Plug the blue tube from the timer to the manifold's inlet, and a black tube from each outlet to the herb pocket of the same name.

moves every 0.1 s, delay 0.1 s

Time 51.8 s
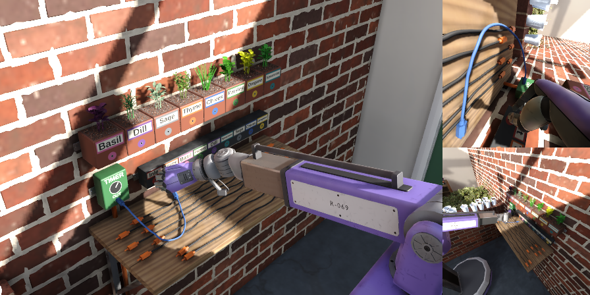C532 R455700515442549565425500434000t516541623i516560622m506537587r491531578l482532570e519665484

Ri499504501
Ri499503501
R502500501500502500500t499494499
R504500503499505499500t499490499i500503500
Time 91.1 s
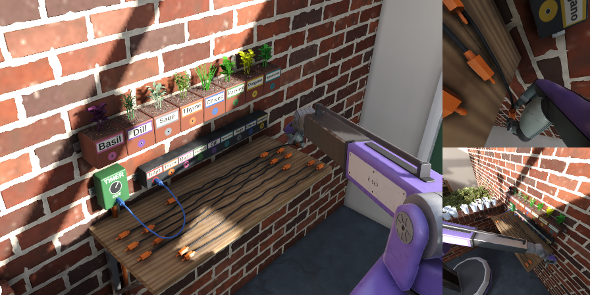C532 R577726616542588523446503584006t515530622i516564623m506537586r491532579l482532570e577673559

R501498499t500506500
Ri500502500
Rt500504500
R500499499t500505500i500503501
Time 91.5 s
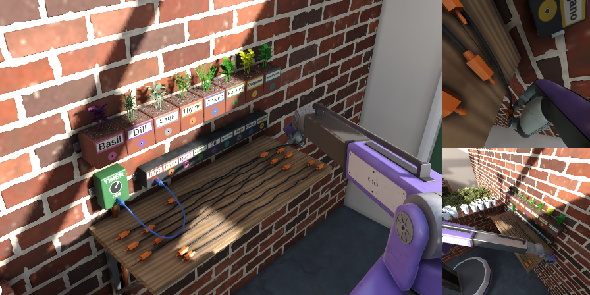C532 R577725616542588523446503584000t515536622i516562622m506537587r491532579l482532570e577672559

Rt500505500i499503501
Rt500505500
Rt500505500i500498500
Ri501496499
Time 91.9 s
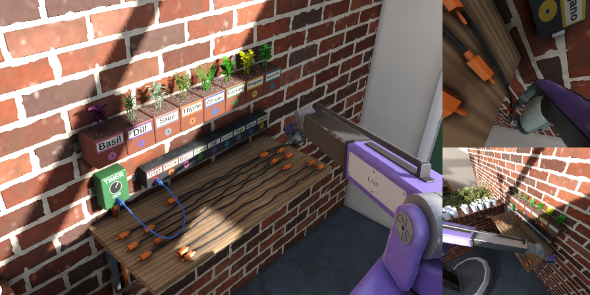C532 R577725616542588523446503584000t515540623i515565623m506537587r491532579l482532570e577672559

Ri501495499
hold
Ri499503501
hold
